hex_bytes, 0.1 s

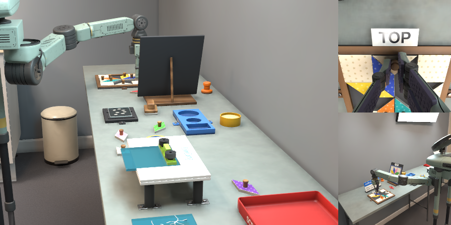R -137 553 2367, 0 100 0, 19 0 -98, 12. Base. Camera 589, 0 30 95, 100 -1 0

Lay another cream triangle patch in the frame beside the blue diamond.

800800800800800800FFF800800800
